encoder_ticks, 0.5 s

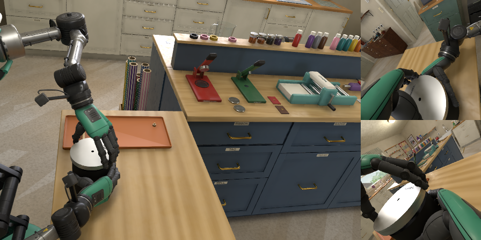R joints -1 49 -7 124 -71 42 -163, 398 -86 929, -24 94 -26, 97 25 1, 96, tips 15 -13 123, 21 111 122, 4 108 125, -13 108 122, -28 101 103. L joints 110 28 -91 121 73 -64 52, 395 -83 993, 0 0 -100, -68 73 0, 96, tips 15 19 119, 21 -110 122, 4 -111 124, -13 -107 121, -28 -103 103. Torso joints 219. Camera 398 -789 1622, 26 79 -56, 97 -19 17
2033,2610,1968,3456,1245,2521,189,96,15,-13,123,21,111,122,4,108,125,-13,108,122,-28,101,103,3303,2369,1017,3422,2879,1321,2642,96,15,19,119,21,-110,122,4,-111,124,-13,-107,121,-28,-103,103,219

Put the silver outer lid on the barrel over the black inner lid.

2037,2612,1964,3457,1240,2519,195,92,14,15,126,21,96,127,4,92,127,-13,96,124,-28,101,103,3280,2370,996,3429,2838,1334,2655,96,13,10,122,21,-100,125,4,-103,125,-13,-105,122,-28,-103,104,219
